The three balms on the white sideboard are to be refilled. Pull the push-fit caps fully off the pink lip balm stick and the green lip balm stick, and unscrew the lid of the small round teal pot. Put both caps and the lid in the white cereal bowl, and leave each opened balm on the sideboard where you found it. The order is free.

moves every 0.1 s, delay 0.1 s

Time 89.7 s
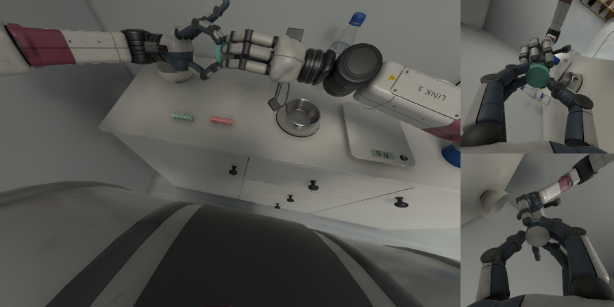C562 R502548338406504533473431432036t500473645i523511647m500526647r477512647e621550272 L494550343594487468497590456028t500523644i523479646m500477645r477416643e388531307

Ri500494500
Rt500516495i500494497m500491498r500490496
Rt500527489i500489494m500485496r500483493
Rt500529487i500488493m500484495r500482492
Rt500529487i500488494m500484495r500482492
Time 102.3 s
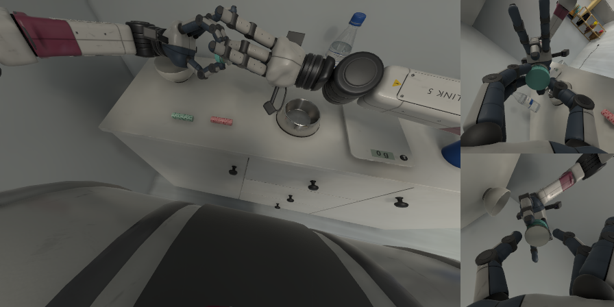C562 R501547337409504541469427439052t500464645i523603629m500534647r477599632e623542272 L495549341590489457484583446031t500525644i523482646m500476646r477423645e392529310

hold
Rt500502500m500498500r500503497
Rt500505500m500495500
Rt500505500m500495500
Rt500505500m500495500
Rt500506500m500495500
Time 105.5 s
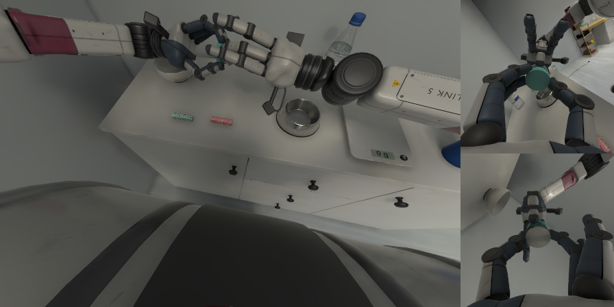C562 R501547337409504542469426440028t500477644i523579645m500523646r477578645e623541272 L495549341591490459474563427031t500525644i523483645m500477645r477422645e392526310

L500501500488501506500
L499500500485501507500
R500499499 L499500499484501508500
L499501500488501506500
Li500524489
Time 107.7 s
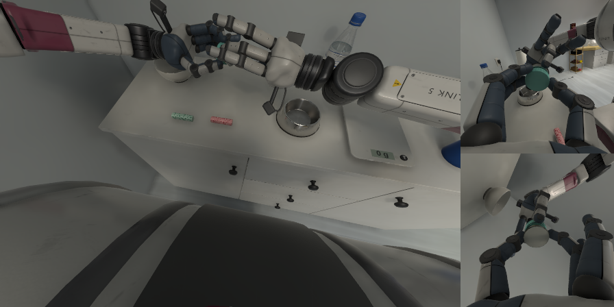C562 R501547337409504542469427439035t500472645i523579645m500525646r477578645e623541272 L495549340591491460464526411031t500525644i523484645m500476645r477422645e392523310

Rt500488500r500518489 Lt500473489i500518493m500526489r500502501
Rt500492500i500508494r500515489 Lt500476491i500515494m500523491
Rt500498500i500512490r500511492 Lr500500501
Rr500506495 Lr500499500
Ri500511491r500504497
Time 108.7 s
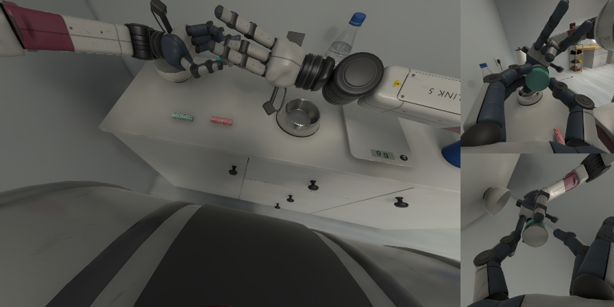C562 R501547337409504542469427439055t500462645i523602630m500535646r477600631e623541272 L495550340591491460464526411032t500525644i523484646m500476645r477423646e392523310

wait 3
Ri500502498
Re500505499
Re500510499
Re499518498
Re497531496
Re494543494
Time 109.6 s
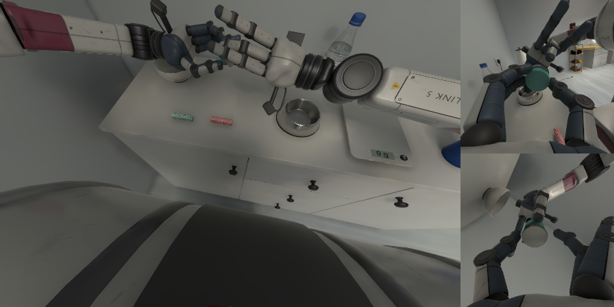C562 R501547336409503541470427439055t500462645i523601631m500535646r477601631e623543272 L495550340591491460464526411032t500525644i523484646m500476645r477423646e392523310

Re491548493
R503501500e491541492 L498501501
R513500493e503523485 L487502506
R522501487501500499500e514507478 L475503509500499501500
R515505485506502496500 L472505505500498505500
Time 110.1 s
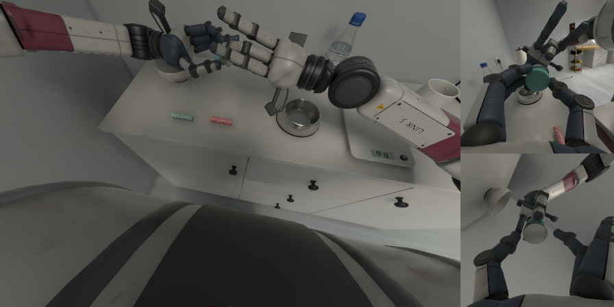C562 R504547336409504542469427439055t500462645i523601631m500535646r477601631e621562267 L493550341591491460464526411032t500525644i523484646m500476645r477423646e392523310

R501510485511504492500 L475506500501497510500
R490514486513506489500 L479508496502496515500
R485516487514507488500 L483507494502495519500t500474489i500517493m500525489
R484516488516508488500 L484507491502495520500t500470487i500520492m500528488
R483516488516508488500 L483507490503495520500t500467484i500523490m500530486
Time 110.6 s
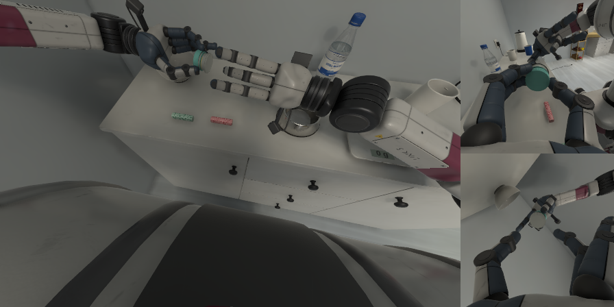C562 R504553328414509550454445430055t500462645i523601631m500535646r477601631e621569262 L480554341593511466465520409031t500525644i523484646m500476645r477423646e383517301

R483516489516508488500 L483508490503495520500t500465483i500524489m500531485
R482517489516508487500 L483508490502495520500
R482517488515508487500 L483508490502495520500e489482481
R480518488515508488500 L483509490502495521500e490488481
R476520488513508489500 L484509490502495521500e489494482
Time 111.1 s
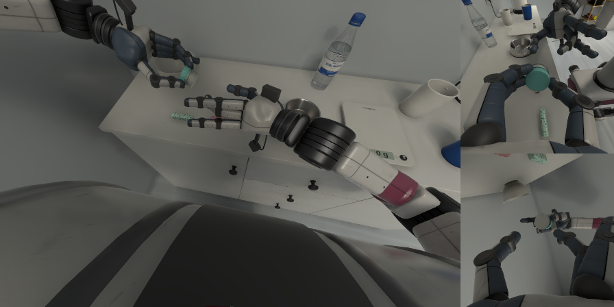C562 R495563322425511565434480427055t500462645i523601631m500535646r477601631e607588259 L471559336586546477468512406031t500525644i523484645m500476645r477423646e375507290

R472523487510510491500 L484509490502494520500e491497485
R465526487506512495500 L484508490503495520500e493494486
R458528486503514498500 L484508490503495520500e495495489
R456530487501514500500 L484510490502495521500e497498494
R455531488500514500500e430526457 L483510491502495521500e498499495
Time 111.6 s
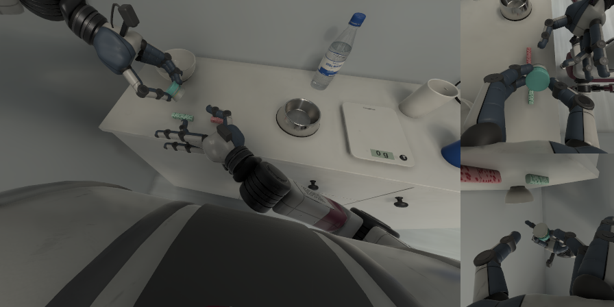C562 R478575315441509580420500440055t500462645i523601631m500535646r477601631e580609250 L462565331564576488475506403031t500525644i523485645m500476645r477423646e371504282

R456529488500514500500e433517457 L484508490502494520500e499497497
R457528487500513500500 L485509489502494520500e502497501
R465524491500511500500 L487510492502495520500e504497505
R474517493500508500500 L489509493502495520500e508496510
R486509495 L491508494502495519500e511494513
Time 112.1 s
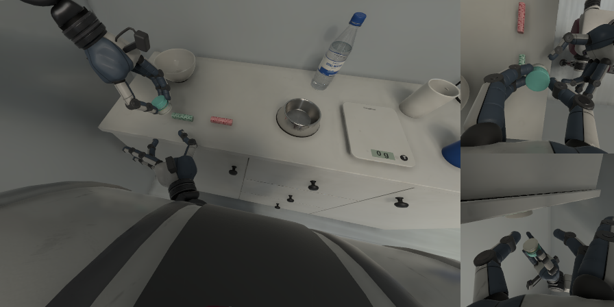C562 R458589310460509591408500460055t500462645i523601631m500535646r477601631e547616230 L453570326536593496483502401031t500525644i523484645m500476645r477423646e370504281

L493509495502495518500e512495515
R500501500 L492513494501497512500e505507511
L490518494500499506500t500470487i500518492m500528488r500501500e496517505
R499500500 L491523496500499502500t500475491i500514495m500524491e492522503
L496527497m500523491e494522502
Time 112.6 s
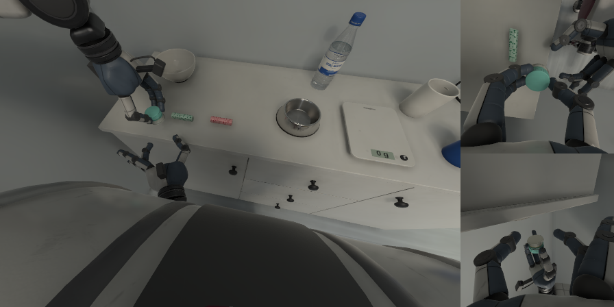C562 R453593308465508593407500464055t500462645i523601631m500535646r477601631e543616228 L447577323508600500491501400031t500525644i523484645m500476645r477423646e373506286

L499528498r500499500e496516503
L499524499e499509503
L500514500e501504503
L500505501e502500502
hold
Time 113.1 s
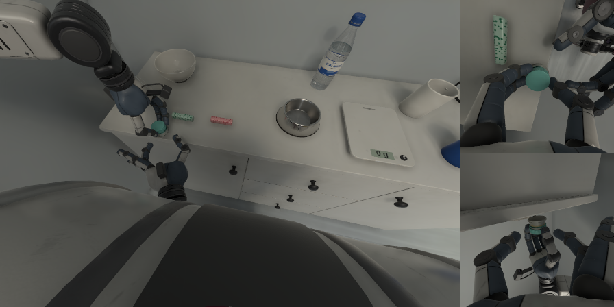C562 R453593308464508593407500464055t500462645i523601631m500535646r477601631e543616228 L446589322507600500491501400032t500526644i523484646m500476645r477423646e372513288

hold
hold
L500502501
L500504502
L500504501
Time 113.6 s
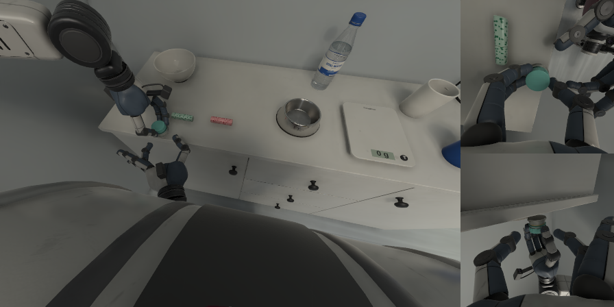C562 R453593308464508593407500464055t500462645i523601631m500535646r477601631e543616228 L446589322507600500491501400032t500526644i523484646m500476645r477423646e372513288

L500503500
L500503500
L500503500
L500503500
L500503500
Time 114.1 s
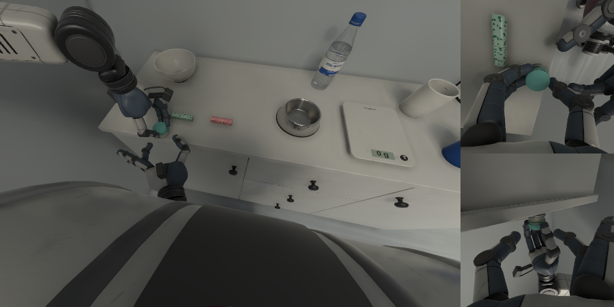C562 R452593308464508593407500464055t500462645i523601631m500535646r477601631e543616228 L446592322507600500491501400032t500526644i523484646m500476645r477423646e373513289

L500504500t500473489i500516493m500524490r500499499
L500500500t500468485i500520491m500528488
Lt500466483i500522490m500530487r500500499
hold
hold
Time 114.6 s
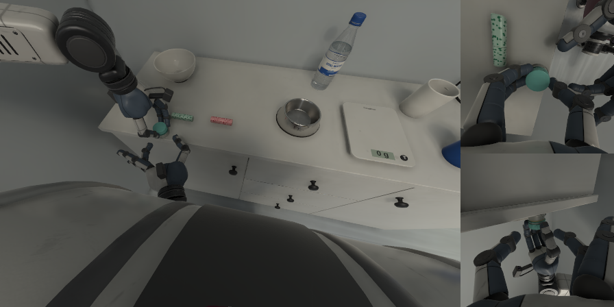C562 R452593308464509593407500464055t500462645i523601631m500535646r477601631e543616228 L446592322507600500491501400031t500525644i523484646m500476645r477422645e373513289

Lt500467484
hold
Rt500502500i500502498m500499500r500502498 Lt500470486i500520491m500528488
R497502507t500503500i500501499m500495500 Lt500486495i500509497m500513496
R494505515t500501500i500502498m500499500 Lt500501500i500499500m500500501
R493505518t500504499i500502498m500494499r500502498 Lt500502500i500498500m500499500
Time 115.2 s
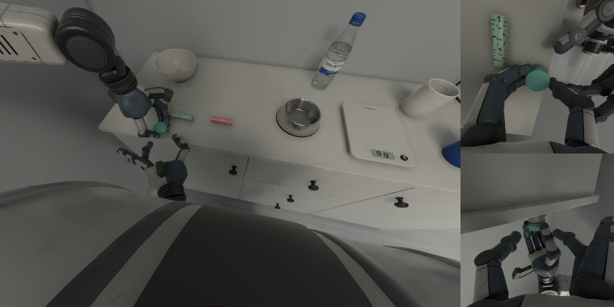C562 R452593310464508593407500464052t500464645i523600631m500533646r477600631e542616228 L446592322507600501491501400032t500526644i523483646m500476645r477423645e373513289

R495505515t500501500i500503497m500501500r500504497 Lt500502500i500498500m500497500
R496504511 Lt500503500i500497500m500496500
R497502509r500502498 Lt500505500i500488500m500494500r500491496
R497502508 Lt500506501i500486500m500494501r500484491
R498503507 L500500501500500502500t500503501i500490501m500498501r500486492
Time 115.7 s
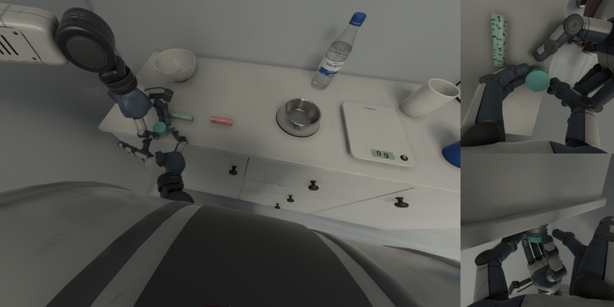C562 R449595317464508593407500464051t500465645i523600632m500533646r477603629e540614233 L446592322507600500491501400043t500531644i523475646m500470645r477418643e373513289

R498502507 L499499501500501503500i500496501r500485490
R497502507 L499499500500501504500r500488492
R497501505 L499499500500500503500i500501500
R499500502 L499499500500500503500r500496497
hold
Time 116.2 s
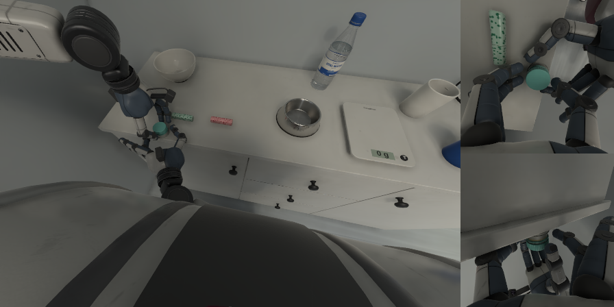C562 R448596320465508593407500464051t500465645i523600632m500534646r477603629e538614235 L445592323502600500491501400046t500533645i523469647m500469646r477399630e375511291

Lr500499499
hold
hold
R500502500i500503498m500499500
R501503500t500507499i500501499m500489498r500498502 Lt500496500i500505500m500504500
Rt500503500i500502498m500497500r500501500 Lt500495500m500505500
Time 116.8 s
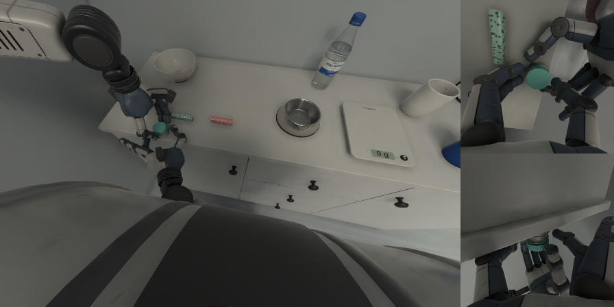C562 R448597320464508593407500464050t500465645i523601631m500533646r477602629e539614236 L445591323501600500491501400046t500533645i523469647m500469646r477399631e375511291

R500501501t500504500m500496500 Lt500495500i500506500
Rt500504501m500497501 Lt500495500i500506500m500505500
R500500500 Lt500495500i500506500m500504500
Rt500504500m500496500 Lt500495500i500506500m500505500
Rt500505500m500495500 Lt500500499i500506500m500499500
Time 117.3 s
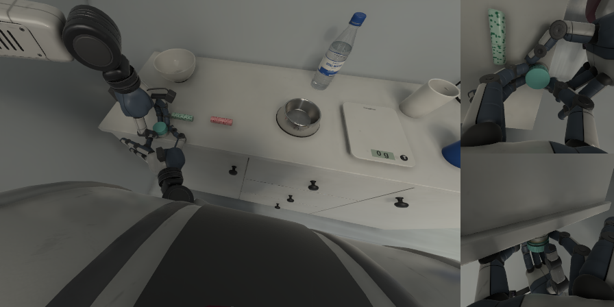C562 R448597320464508593407500464037t500471645i523602629m500526646r477602630e539614236 L445591323501600500491501400035t500527645i523478647m500475647r477399631e375511291

Rt500505500 Lt500493498i500505498m500505499r500499499
Rt500505500m500501500 Lt500477491i500516493m500517494r500501501
Rt500512497i500498502m500482494r500499500 Lt500469487i500522491m500524492r500505504
Rt500525489i500494505m500460480r500497503 Lr500507506
Rt500537480m500446463r500494505 Lt500472488m500523492r500507506
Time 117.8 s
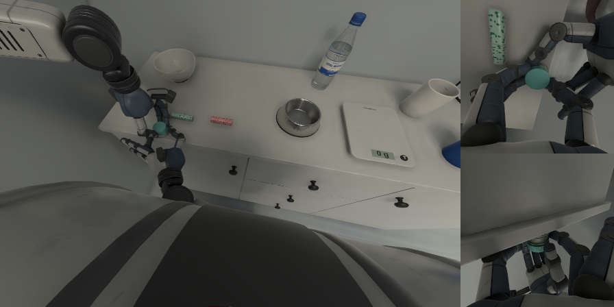C562 R448597320464508593407500464031t500475645i523602630m500524646r477600631e539614235 L445592323501600500491500400031t500524644i523481646m500476646r477402633e375511291

Rt500536480i500494505r500494505 Lr500506505
Rt500537479i500494505m500447462r500493505 Lt500471487i500522491m500524491r500505504
Rt500537480i500493505r500494504 Lt500467484i500525489m500527489
Rt500536480i500493505r500495503 Lt500464481i500528487m500530487r500502502
Rr500494504 Lt500463479i500529486m500531486
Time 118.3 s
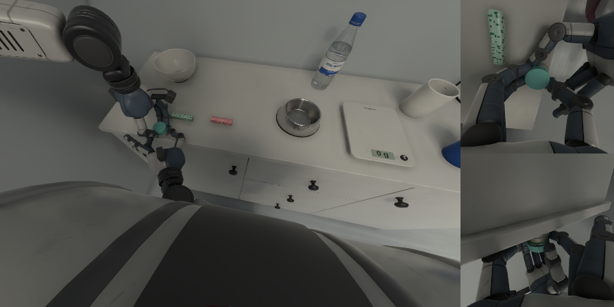C562 R448597321464508593407500464028t500477644i523592638m500523646r477591639e539614236 L445592323501600500490500400030t500524644i523481646m500476646r477410640e375511291

Rt500534482i500495503m500449466r500493504 Lt500471487i500522491m500524491
Rt500529487m500455474r500493504 Lt500490497i500508498m500509498
Rt500524490i500495503m500462481r500495503 Lt500501500i500499500m500499500
Rt500518494i500495503m500470487r500495503 Lt500502500i500498500m500498500
Rt500512496m500478492r500496502 Lt500503500i500497500m500497500r500501501
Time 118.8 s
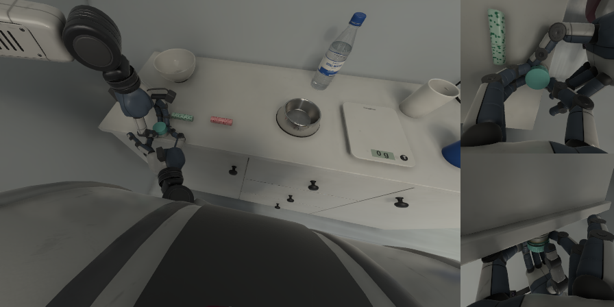C562 R448597321464508593407500464029t500476644i523585642m500523646r477583643e539614236 L445592323501600500490501400034t500526645i523480647m500475647r477411640e375511291

Rt500510497i500498501m500481494r500499500 Li500497500m500497500
Rt500509498i500500499m500484495 Lt500502500m500498500r500499500
Rt500508498i500501499m500486496r500500499 Lm500500499
Rt500508498i500499500m500487496r500498500 Lm500501500
Rt500507498i500497501m500488496r500497501 Li500496500r500494495
Rm500489497 Lm500500501r500491493
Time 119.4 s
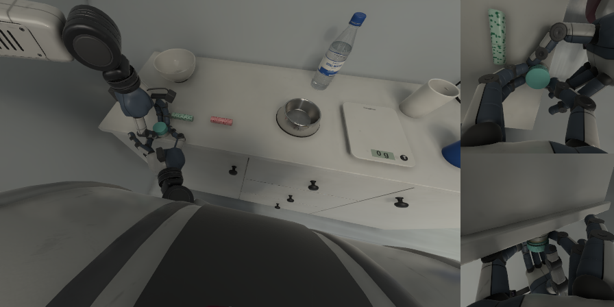C562 R448597320464508593407500464031t500475645i523582643m500523647r477579644e539614236 L445591323501600501491501400039t500529644i523477647m500473646r477412641e375511291

R500502500i500497501 Lr500493495
R500503500t500506499m500489497r500501500 Li500498500m500499500r500487490
R500504500i500501500 L500499500r500490492
R500505501m500490497r500502499 L499498500
Ri500502499 L499498500r500496496
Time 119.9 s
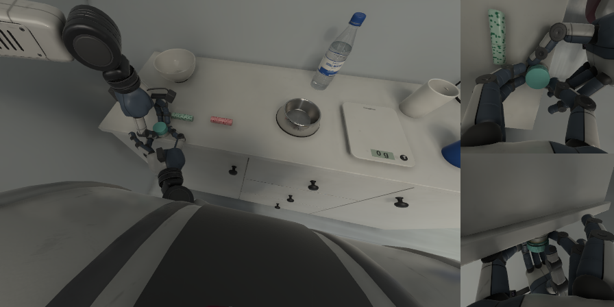C562 R448597320464508593407500464031t500474645i523578645m500523647r477579645e539614236 L445591323501600500491501400039t500529644i523472647m500472647r477401633e375511291

R500505501r500502499 Lr500498498
Ri500501499 L500500501r500498498
Lr500496497
hold
Lr500498498
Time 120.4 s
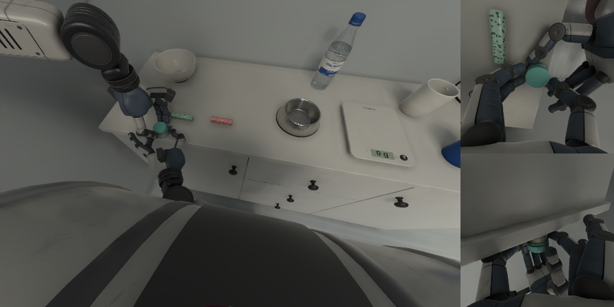C562 R448598321464508593407500464031t500474645i523580644m500523647r477580644e539614236 L445591323501600500491501400039t500529644i523472647m500472647r477399631e375511291

Rt500510497i500503499m500485495r500503498 Lt500497500i500504500m500504500
Rt500522492i500505498m500468486r500505497 Lt500496500i500505500m500505500
Rt500534483i500504498m500452470r500504498 Li500505500m500505500
Rt500539479i500499501m500447462r500499501 Lt500499501i500505500m500501500
Ri500496502r500496502 Lt500501500i500505500
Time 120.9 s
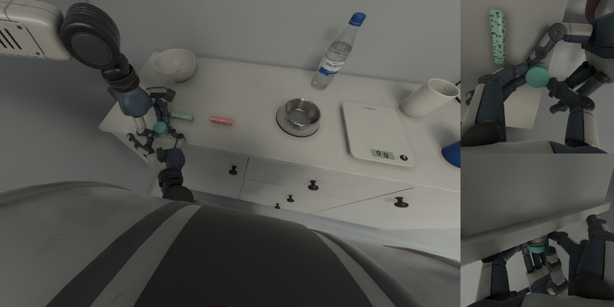C562 R448597321464508593407500464029t500475645i523585642m500522646r477584642e539614236 L445591323501600500491501400035t500527645i523476647m500474647r477397629e375511291

Rr500495503 Li500505500
Rr500496502 Lt500492498i500505498m500507498r500501501
Rt500537480i500497501r500497501 Lt500476491i500516494m500519494r500505505
Lt500470487i500521491m500524491r500506505
Lt500472488m500522492r500506505
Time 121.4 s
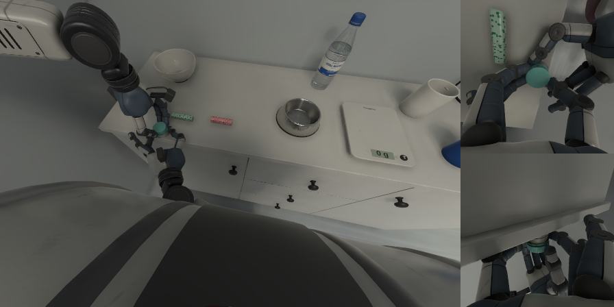C562 R448597321464508593407500464028t500476644i523580644m500522646r477579645e539614236 L445591323501600500491500400032t500526644i523480646m500476646r477398630e375511291

Lt500471487i500523491m500525491r500506505
Lt500468485i500525489m500528489r500506505
Ri500499501m500447462 Lt500465482i500528487m500530487r500507505
Lt500463480i500529486m500531486
hold
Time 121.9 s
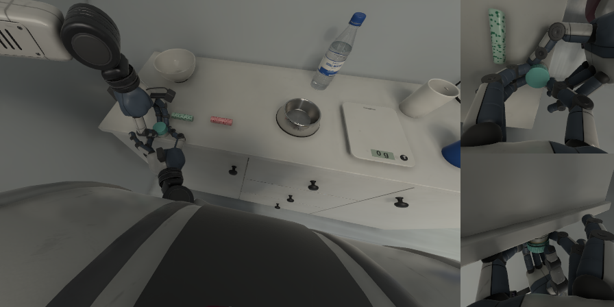C562 R448597321464508593407500464028t500476644i523579645m500522646r477578645e539614236 L445591323501600500491500400030t500524644i523480646m500477646r477406637e375511291

Lr500504502
Lr500504503
R500506500 Lr500505503
R500508500 L500501501
R500509500 L500503501r500500499
R500510500 L500504501r500500499
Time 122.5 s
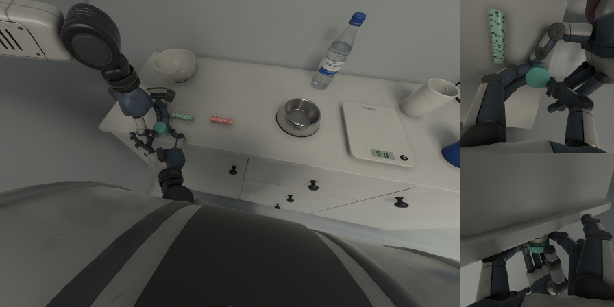C562 R448598321464507593407500464028t500476644i523578645m500522646r477578645e539614236 L445591323501600501491501400030t500524644i523480646m500477646r477416643e375511291

R500511500 L500504501r500502501
R500512500 L500505500m500531487r500505502
R500513500
L500505501
Lt500464481r500502501
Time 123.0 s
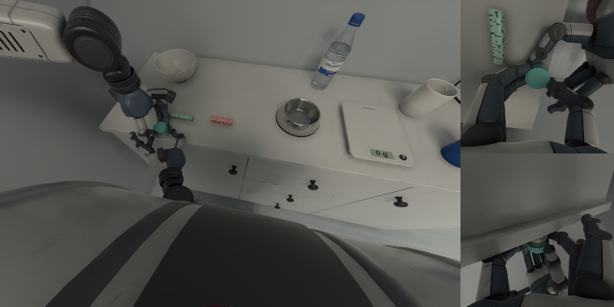C562 R448598321464507593407500464028t500476644i523578645m500522646r477578645e539614236 L445592323501600501491501400029t500524644i523481645m500477646r477421644e375511292

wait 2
L500505500499494500500
L500505499499487500500
L500505499499484500500
L500505499499483500500
L500505500499482500500
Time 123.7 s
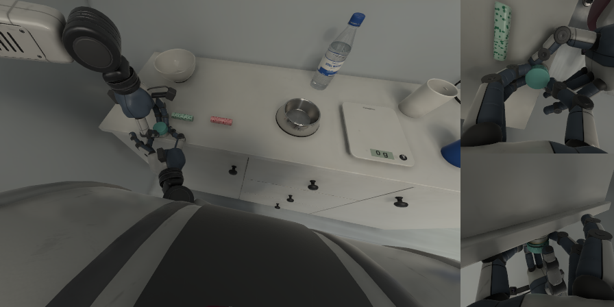C562 R448598321464507593407500464029t500476644i523578645m500522646r477578645e539614236 L445592323501600501505501400029t500524644i523481645m500477646r477422645e375511292

Rt500539479m500448464 L499505500499483500500
L499505500499489501500
Rm500450467 L499505501498494501500
L499505501
L499505501499497500500
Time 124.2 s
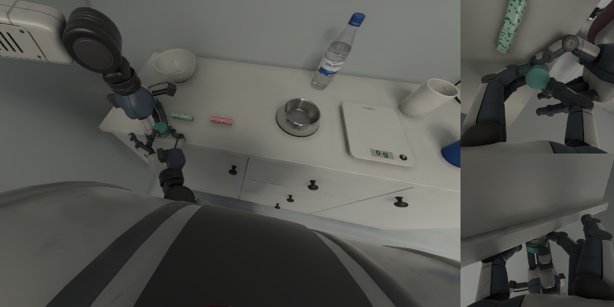C562 R447598321463507593407500463029t500473645i523578645m500520644r477578645e539614237 L445592322500600501524501403030t500524644i523482645m500477646r477422645e375510292

hold
hold
L499505500499493500500
L499506500499488500500
L499506500498485500500e499503501
